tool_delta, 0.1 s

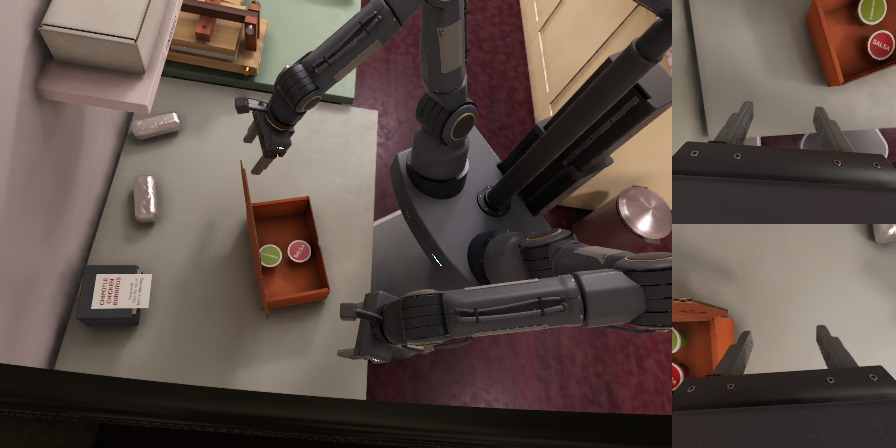R -44 915 575, -39 91 -12, -28 1 96, 74. L 162 875 177, -34 94 8, 21 0 98, 70. Base. Camera 1027, 14 90 41, 99 -15 0

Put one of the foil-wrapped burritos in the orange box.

R510553506501503497500 L500500500
